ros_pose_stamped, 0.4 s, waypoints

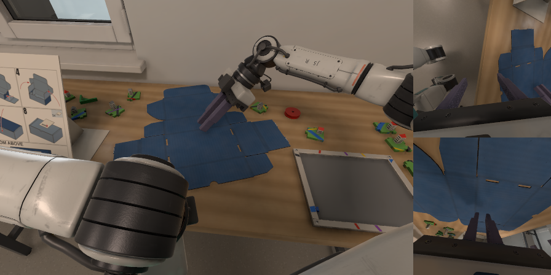R 565 -186 47, 9 63 -77, -99 15 0, 20. L 308 -21 67, 34 -5 -94, 93 -14 34, 90. Base. Camera 145 -30 444, 65 -26 -71, -37 -93 0
right_pose: {position: {x: 0.5648, y: -0.1862, z: 0.0470}, orientation: {x: -0.615, y: 0.713, z: 0.220, w: 0.255}}
right_gripper: {position: 0.0203}
left_pose: {position: {x: 0.3075, y: -0.0207, z: 0.0673}, orientation: {x: 0.748, y: 0.641, z: 0.114, w: 0.131}}
left_gripper: {position: 0.0900}
base: {forward: 0.0000, left: 0.0000, turn_left: 0.000}

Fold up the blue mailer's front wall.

right_pose: {position: {x: 0.5647, y: -0.1862, z: 0.0265}, orientation: {x: -0.617, y: 0.713, z: 0.217, w: 0.251}}
left_pose: {position: {x: 0.3218, y: -0.0242, z: 0.0336}, orientation: {x: 0.748, y: 0.641, z: 0.114, w: 0.131}}
